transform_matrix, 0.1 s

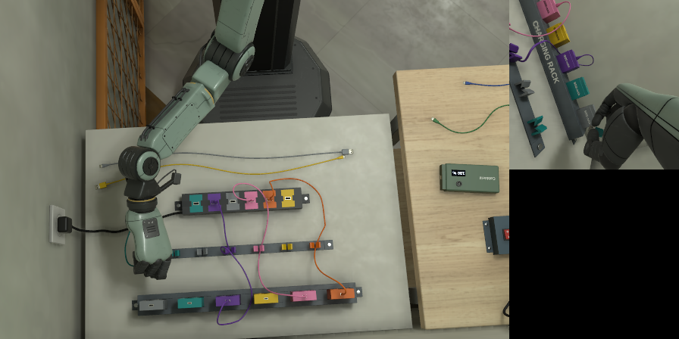R 671 -296 948, 50 -35 -79, 84 41 35, 1, tips 22 40 130, 25 67 131, 8 54 77, -13 51 68. Base. Camera 718 -54 2269, -20 1 -98, 5 100 0
matrix: -0.205 0.842 0.500 0.671 0.840 0.413 -0.351 -0.296 -0.502 0.348 -0.792 0.948; gripper: 0.001; thumb: 0.022 0.040 0.130; index: 0.025 0.067 0.131; middle: 0.008 0.054 0.077; ring: -0.013 0.051 0.068
base: 0.000 0.000 0.000

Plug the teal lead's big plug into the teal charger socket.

matrix: -0.100 0.894 0.438 0.672 0.905 0.265 -0.333 -0.302 -0.414 0.363 -0.835 0.944; gripper: 0.000; thumb: 0.022 0.046 0.127; index: 0.026 0.062 0.128; middle: 0.008 0.054 0.076; ring: -0.014 0.051 0.068
